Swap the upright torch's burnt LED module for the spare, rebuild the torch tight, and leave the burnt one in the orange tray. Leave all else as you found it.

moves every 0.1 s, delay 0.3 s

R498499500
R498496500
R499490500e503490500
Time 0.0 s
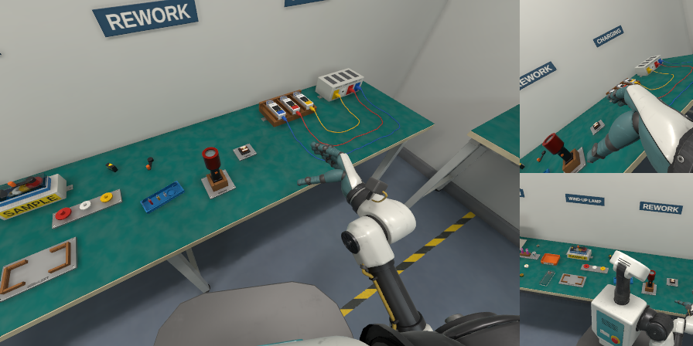C551 R532605343417533545541480589096t515488623i521606624m504606625r487607622l472604602e576625226 E493550

R499481500e502481500
R499473500e502474500
R498469500e503474502
R498473501e503475502
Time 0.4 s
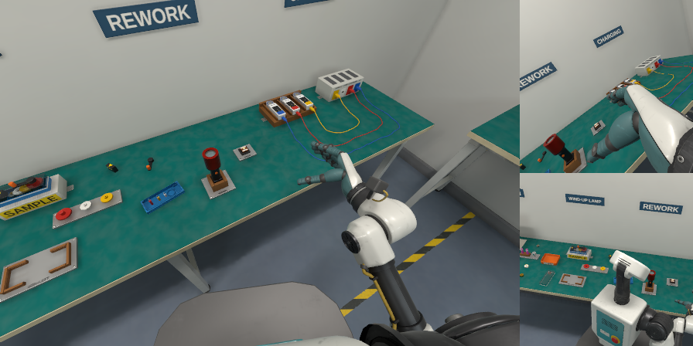C551 R532604343417533545541480589096t515488623i521606624m504606625r487607622l472604602e576625226 E493550

R498475501e502476500
R499479501e500476498
R499478500e501476498
R499479500e501476498
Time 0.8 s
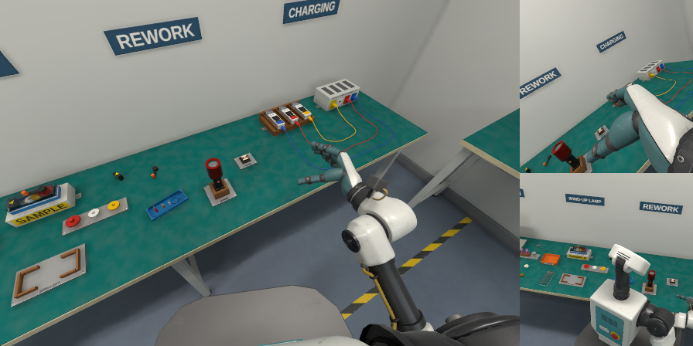C550 R531603345417533545541480589096t515488623i521606624m504606625r487607622l472604602e576627229 E493550

R498480500e501476498
R498484501e499478497
hold
hold
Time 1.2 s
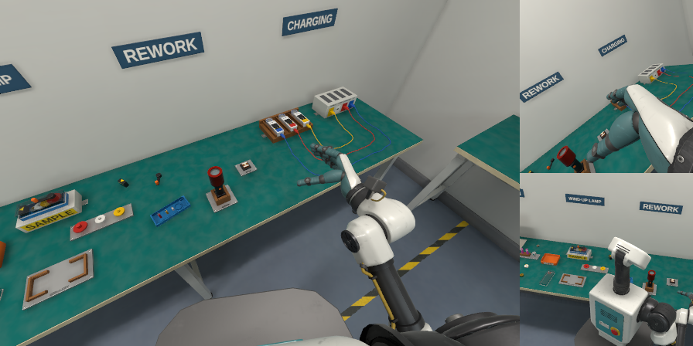C550 R531604346417533545541480589096t515488623i521606624m504606625r487607622l472604602e575627230 E493550

hold
hold
hold
hold
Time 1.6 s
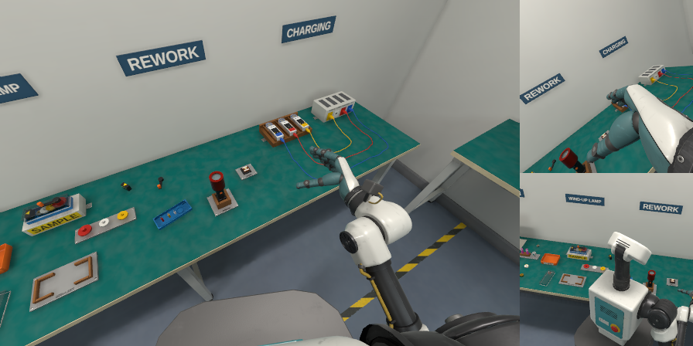C550 R531607346417533545541480589096t515488623i521606624m504606625r487607622l472604602e574626229 E493550

B500499502
B499496508
B498492517
B496488528
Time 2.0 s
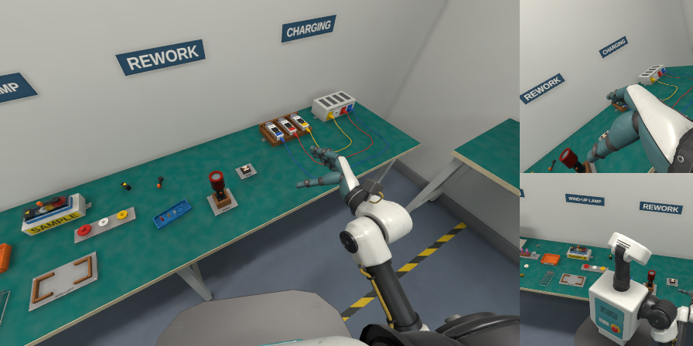C550 R531606346417533545541480589096t515488623i521606624m504606625r487607622l472604602e574627229 E493550

B495484537
B494480546
B493476554
B493473560
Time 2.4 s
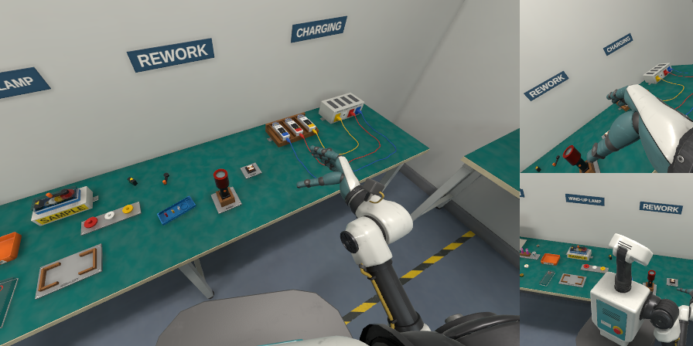C550 R532606346417533545541480589096t515488623i521606624m504606625r487607622l472604602e575626228 E493550

B492469568
B492467574
B492466578
B491464581
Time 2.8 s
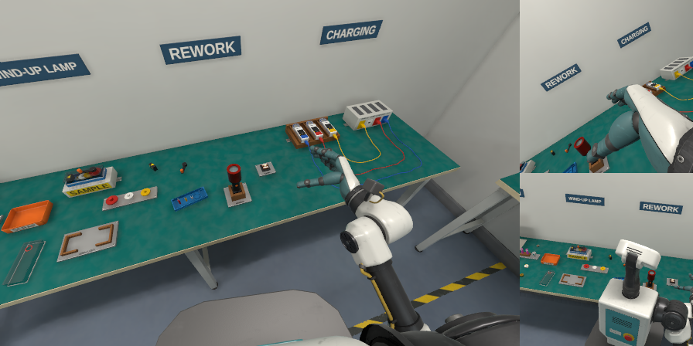C550 R532606346417533545541480589096t515488623i521606624m504606625r487607622l472604602e575626229 E493550

B491462585
B491461587
B491461588
B490462585
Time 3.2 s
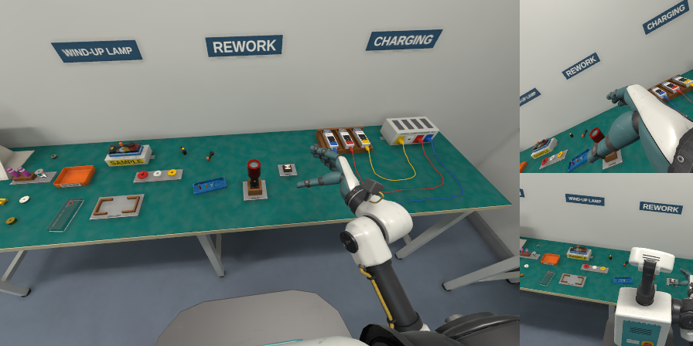C550 R531606346417533545541480589096t515488623i521606624m504606625r487607622l472604602e573626227 E493550

B491462584
B491463581
B492465577
B492468572
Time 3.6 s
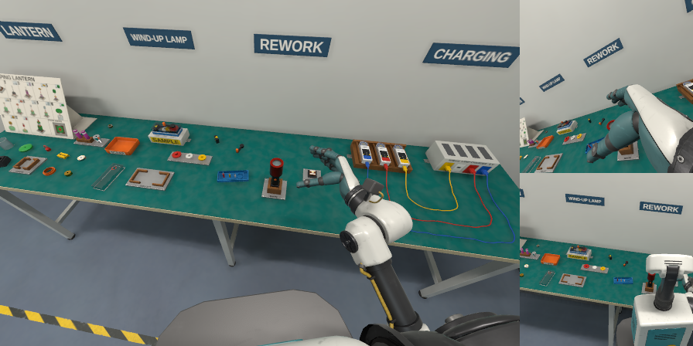C550 R531606346417533545541480589096t515488623i521606624m504606625r487607622l472604602e572627228 E493550

B493471566
B493474559
B494478551
B494481544
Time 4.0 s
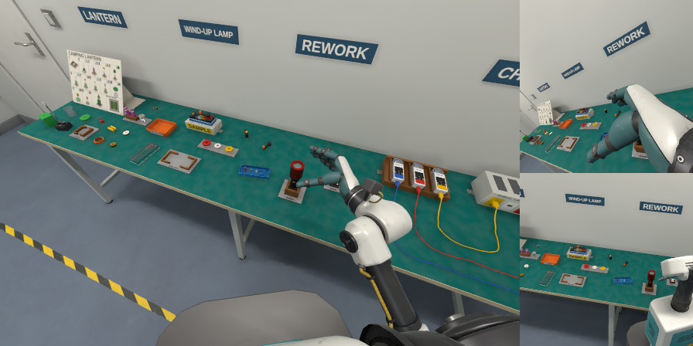C550 R531606346417533545541480589096t515488623i521606624m504606625r487607622l472604602e572627228 E493550

B496485535
B497489525
B498493515
hold
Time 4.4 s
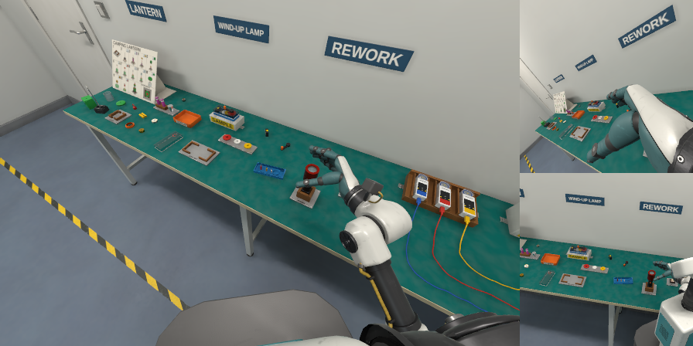C550 R531606346417533545541480589096t515488623i521606624m504606625r487607622l472604602e572627228 E493550

hold
hold
hold
hold
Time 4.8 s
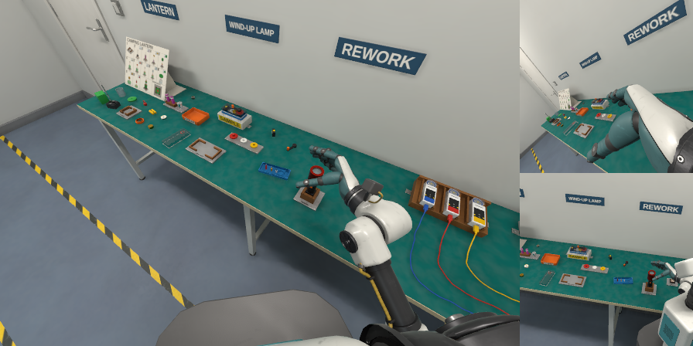C550 R531606346417533545541480589096t515488623i521606624m504606625r487607622l472604602e573627229 E493550

hold
E490499
E465497
E433494
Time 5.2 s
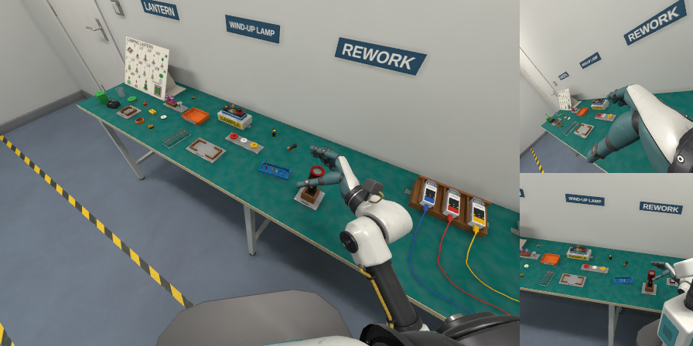C550 R531606346417533545541480589096t515488623i521606624m504606625r487607622l472604602e575627229 E493550

E410492
E406492
E426494
hold
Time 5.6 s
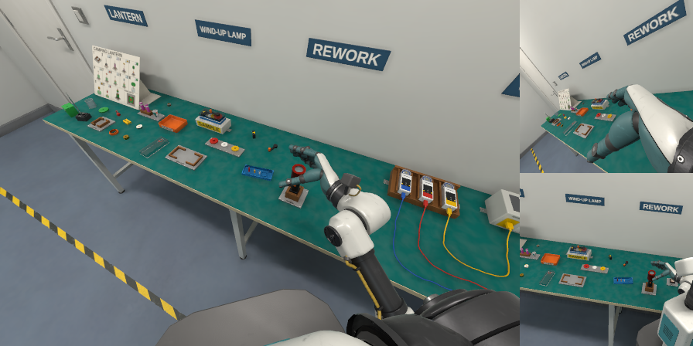C549 R519606349413533536531480593096t515488623i521606624m504606625r487607622l472604602e574627237 E487549

hold
hold
hold
hold
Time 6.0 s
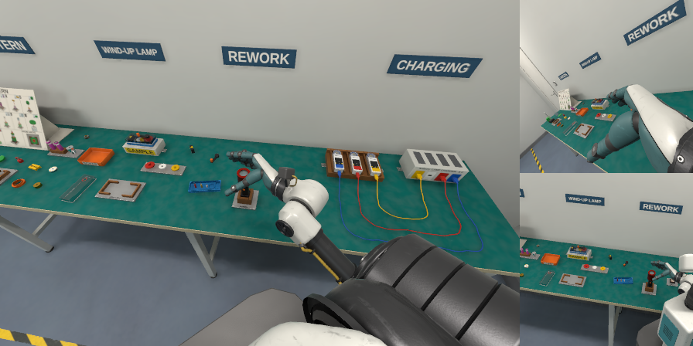C548 R479607349406533505499480598096t515488623i521606624m504606625r487607622l472604602e568627261 E468548

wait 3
Ri501500500r500492501l500499501
Ri502500500m501500500r500462496l502480507
Rm502500500r502438471l505448498
Ri502500500m502500500r502448450l507439471
Rr503476452l505461452
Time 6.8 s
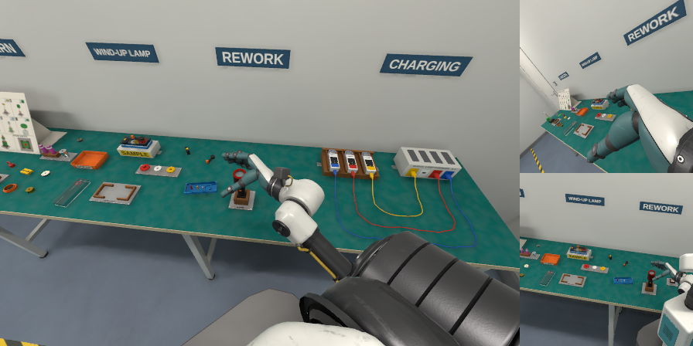C547 R476607348406533503496480598096t515488623i522605624m504606625r487600622l472603603e567627263 E466547

Rl502488465
Rl500500484
Rl500501495
R498500503499501498500t500511501i500485501m500488500
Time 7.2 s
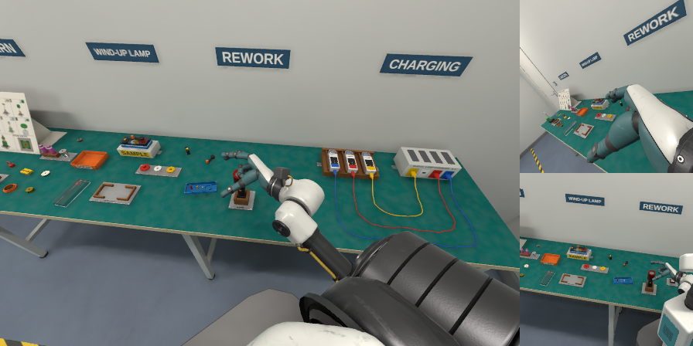C547 R476607348406533503496480598096t515488623i524605624m506606625r490540575l479538577e567627263 E466547

R498503510498503496500t500512501
R498507521495505492500t500513501i500488500m500488500
R500510532491509487500t500505500m500495500
R502508542488512483500t500505500m500495500
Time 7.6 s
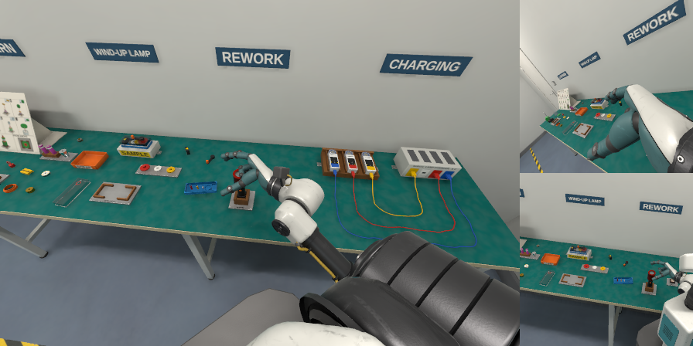C547 R476607348406533503497480598096t515491624i524601625m506603625r490540567l478539560e567627263 E466547

R504504551486514481500i500498500m500498500
R506502554483517480500t500513500i499493500m500494499r500501498l501500498
R508504552480519480500t500505500i500497500m500497500r500500499l501500499
R508508543478522480500t500498500i500502500m500499500
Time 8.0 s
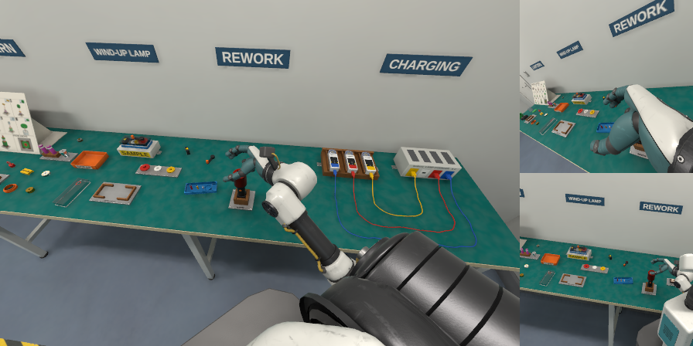C547 R478611362414550509507493600071t515503624i524589625m506590625r490540566l478539560e559630273 E466547

R507511534478525479500r500500501l500500501
R505510526479526478500m500501500
R502506524481526478500
R500508520483527479500
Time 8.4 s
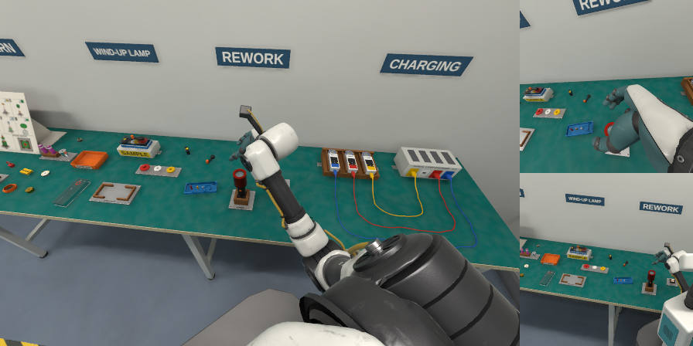C548 R482615381433573512533515593064t515508625i524587625m506587625r490540565l479539559e538628293 E466547

R498520513485529480500
R495533502488529481500
R492539493491526481500
R491536486494522482500
